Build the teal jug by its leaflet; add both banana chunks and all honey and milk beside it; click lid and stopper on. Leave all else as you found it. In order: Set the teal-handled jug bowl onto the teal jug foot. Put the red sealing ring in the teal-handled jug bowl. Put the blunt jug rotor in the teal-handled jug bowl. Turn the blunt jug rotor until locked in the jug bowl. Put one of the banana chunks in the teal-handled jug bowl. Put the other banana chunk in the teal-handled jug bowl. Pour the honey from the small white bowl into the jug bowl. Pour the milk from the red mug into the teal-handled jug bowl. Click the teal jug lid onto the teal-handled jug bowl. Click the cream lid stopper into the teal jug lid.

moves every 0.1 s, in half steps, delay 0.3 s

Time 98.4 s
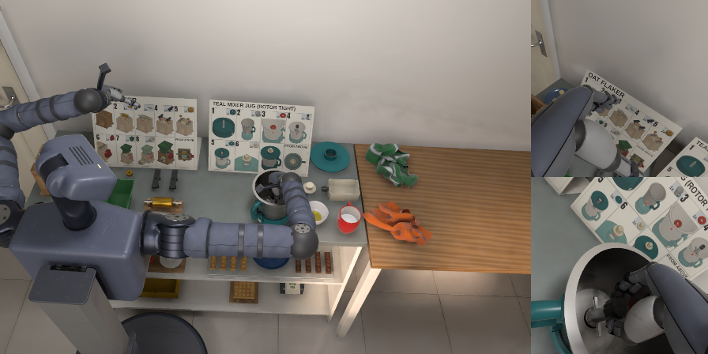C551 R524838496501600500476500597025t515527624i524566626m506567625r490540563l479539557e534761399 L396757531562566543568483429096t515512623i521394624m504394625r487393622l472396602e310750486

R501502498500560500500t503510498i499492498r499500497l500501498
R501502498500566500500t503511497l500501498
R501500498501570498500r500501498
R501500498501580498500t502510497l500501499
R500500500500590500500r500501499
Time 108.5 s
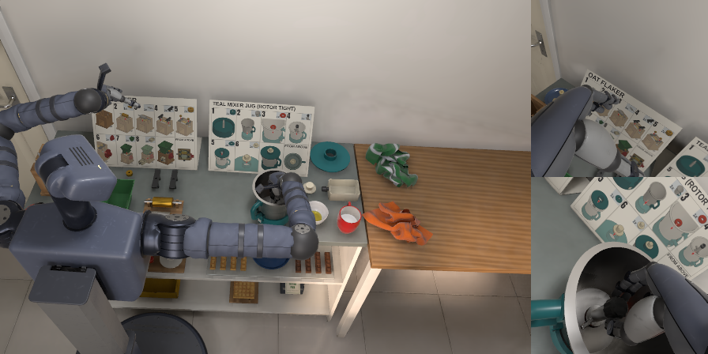C551 R524838496500600500477500597029t516525624i523569626m506569625r490540566l479539560e534761399 L396757531562566543568483429096t515512623i521394624m504394625r487393622l472396602e310750486

Rt501510497i499494498m500496498r500500497l501500497
R501500498500502500500t501513497i499493498m499494498
R499500497500518500500i499493498r500500497l501501497
R499500497500540500500i499492498m500494498r500500497l501500497
R500500500500552500500r500500497l500500498
R500500500500556500500t502511497r500500497l500500498
R501500498500560500500
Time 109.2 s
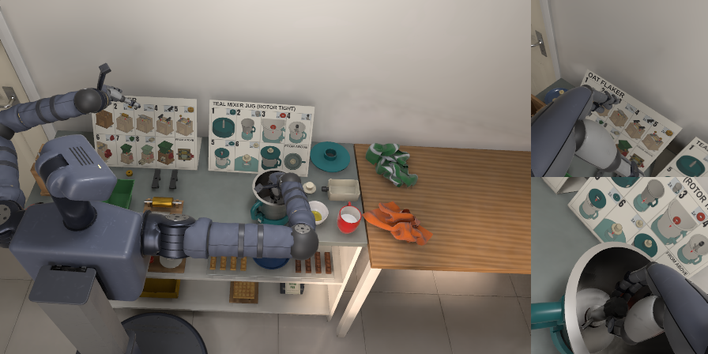C551 R524839496500600500479500598025t515527624i524568625m506568625r490540563l479539557e534760399 L396757531562566543568483429096t515512623i521394624m504394625r487393622l472396602e310750486

R501500498501564498500t503511497r500501497l500501498
R500500500501572498500
R500500500500584500500
R500500500500594500500r499501499l500501499e497538559
R503500499501598498500
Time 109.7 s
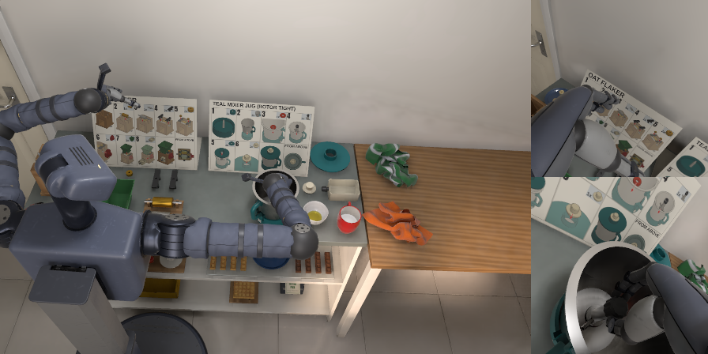C551 R523839496500600500536500593025t515528624i524567625m506568625r491540559l479540553e534761400 L396757531561566543568483429096t515512623i521394624m504394625r487393622l472396602e310750486

R503500499501598498500
R501500498500598500500t501512497r500501499l500501499e481536582
R501500498498596499500
R501500498498596499500
R501500498498582499500t501508498i499496499m500497499
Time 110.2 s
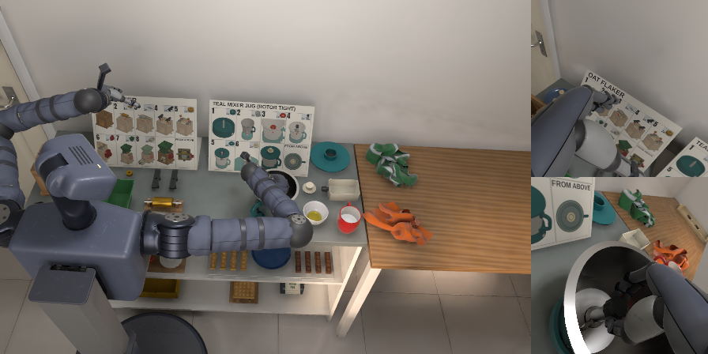C551 R523839496501600501595499532025t516527624i524567625m506567624r490541557l478541552e532772415 L396757531562566543568483429096t515512623i521394624m504394625r487393622l472396602e310749486

R502498496498544499500t501501500i500499500m500499500
Rt501499500i500502500m500501500
Rt501498500i500503500m500503500
Rt500498500i500504500m500505500
Rt500498500i500504500
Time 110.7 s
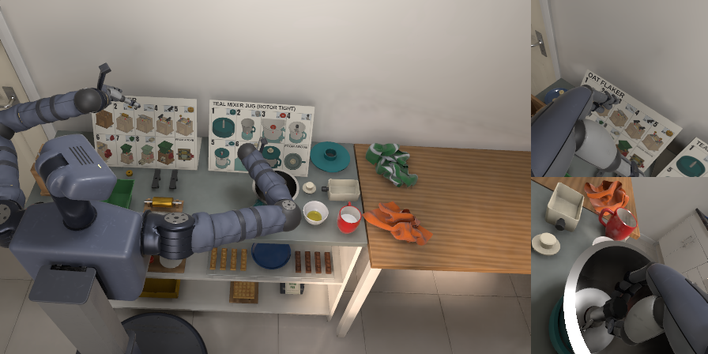C551 R523839496501600500591499459026t515526624i524567625m506567625r490542556l478542551e526779432 L396757532561566543568483429096t515512623i521394624m504394625r487393622l472396602e310750486

Rt500498500
hold
R498500499500484500500i500501500r500499502l500499502
R500500500500442500500t499499500i500501500r500497503l500499503
R500500500500408500500m500501501r500499506l501498505
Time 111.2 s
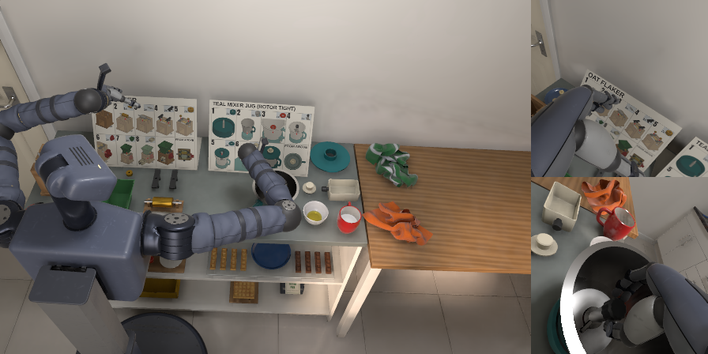C551 R524838496501600499591499458035t516522624i524572625m506572625r490542556l478542551e526779432 L396757531562566543568483429096t515512623i521394624m504394625r487393622l472396602e310750486

R499500497499396502500r500500504l500499503
R499500497501394503500r500500503l500500503
R500500500502396501500r500500502l500500502
R498498499500396500500r500500502
R498498499500400500500r500500502l501500501
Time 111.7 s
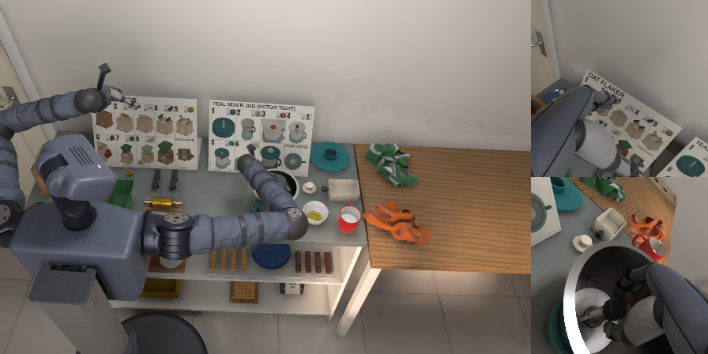C551 R524839496501600499599499517037t515520624i524573625m506573625r490540562l478540556e531773420 L396757531562566543568483429096t515512623i521394624m504394625r487393622l472396602e310750486

R498500499501406503500r500500502l501500501
R500500500501422503500r500500502
R502498501502438501500l500499501
R502498501502442501500
R502498501502454501500l500499501
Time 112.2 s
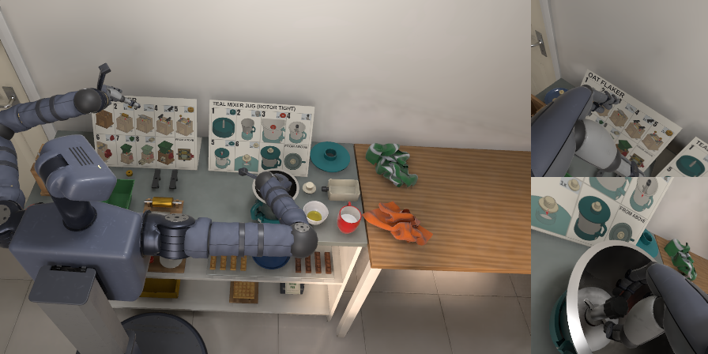C551 R523839496501600499543501590038t515520624i524573625m506573626r490540565l479540558e534762401 L396757531562566543568483429096t515512623i521394624m504394625r487393622l472396602e310750486

R502498501502478501500
hold
hold
Rt500505500i500495500m500494500
hold
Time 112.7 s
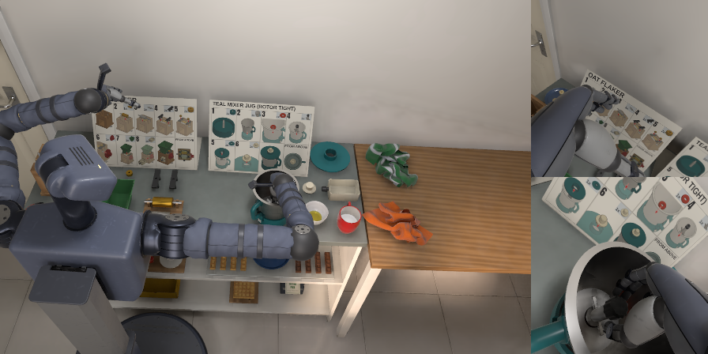C551 R524838496500600500499500600038t515520624i524573625m506573626r490540566l479539559e534760398 L396757531562566543568483429096t515512623i521394624m504394625r487393622l472396602e310750486

Rt500505500i500495500m500494500
Rt500505500i500498500m500499500
Rt500502500i500499500m500498499
Rt500504499i499498500m500496499
Rt500508498i499495499m500494498r500500497l501501498
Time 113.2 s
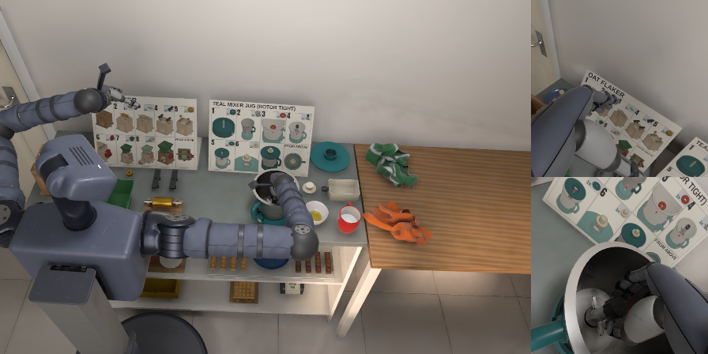C551 R524838496500600500499500600028t515525624i524569625m506569626r490540566l479539559e534760398 L396757531562566543568483429096t515512623i521394624m504394625r487393622l472396602e310750486

Rt501511497i499493498m500492497
Rr500500497l501500497
Rt501512497i499493498m499492497r500500497l500500498
Rm499492498r500500497l500500498
Rr500500497l500500498
Rr500500497l500501498
R498502499t501519494i499489497m500489496l500501498
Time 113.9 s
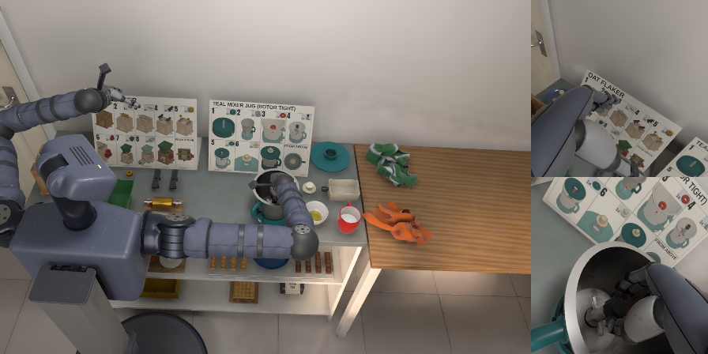C551 R524839496500600500499500600025t515528624i524567625m507567625r490540563l479539557e534760398 L396757531562566543568483429096t515512623i521394624m504394625r487393622l472396602e310750486

R498506499500502500500t503530488i498484495m500484493r500501498l500501498
R499508497500512500500t503532487i498483495m500483493l500501498
R499510497500530500500r500501499
R501510498497544501500r499501499l500501499
R501512498497550501500
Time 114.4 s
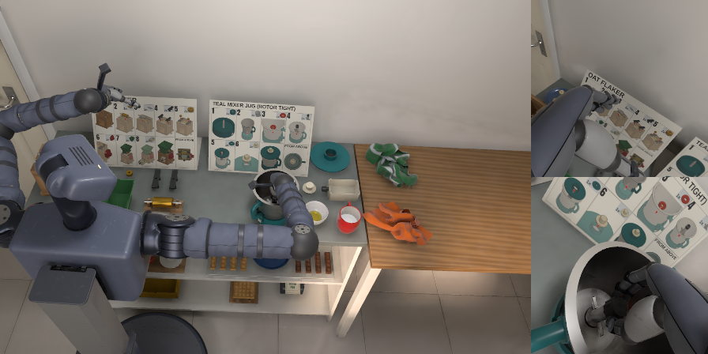C551 R524839496500600500499500600023t515528624i524567625m506566625r490540558l478541553e534760398 L396757531562566543568483429096t515512623i521394624m504394625r487393622l472396602e310750486

R501514498498552499500
R501514498500554500500t507531488r500501499
R503514499499554502500
R503514499497554501500
R503514499497554501500
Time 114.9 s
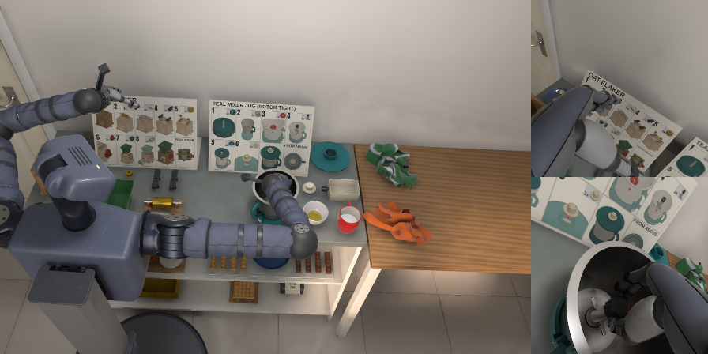C551 R523839496501600501537499593022t513529624i525566625m507567625r490541557l478542551e534762400 L396757531562566543568483429096t515512623i521394624m504394625r487393622l472396602e310750486

R503512499497554501500t509532487m498482493r500501499
R504512497497554501500
R504514497497554501500
R504514497498554499500
R504512496498554499500t514531487
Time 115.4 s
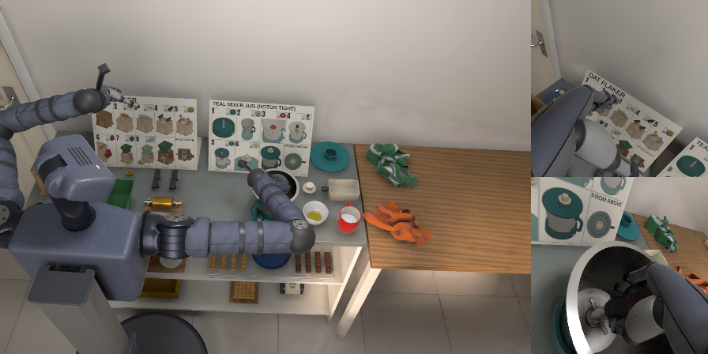C551 R523839496500600501577499563022t511529624i525565625m507567625r490542556l478542551e533767408 L396757531562566543568483429096t515512623i521394624m504394625r487393622l472396602e310750486

R504514496497556501500
R504514496497556501500t518531487m500481492
R504514493497556501500
R503512495499556502500t521532487i495485495
R502512501499544502500t519531487i495482493
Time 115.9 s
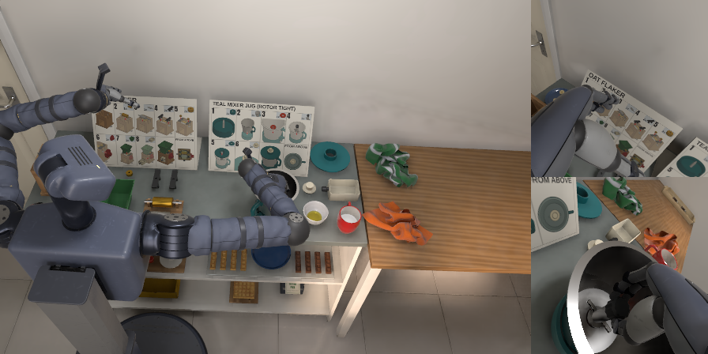C551 R523839497500600501598499520021t506529623i525563625m506567626r490543556l478542551e531775419 L396757531562566543568483429096t515512623i521394624m504394625r487393622l472396602e310750486

Rt518530487i496481493m499488494
R503512508498496499500
R503512508498472499500 L502502505
R503512508500466500500t519529488i497479493m499491496
R504512511500480500500
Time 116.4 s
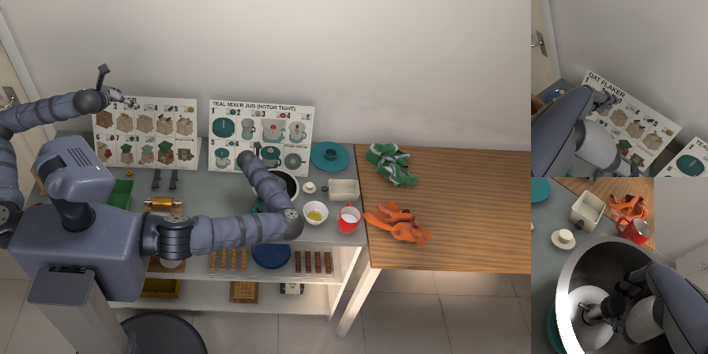C551 R523840495500600500598500481017t510531622i524567625m506561624r490543556l478542551e528780426 L396757530562566543568483429096t515512623i521394624m504394625r487393622l472396602e310750486

R503512513
Rt504529488i497482494m500492496
R503512513 L506504510
R504504506500500500500
hold
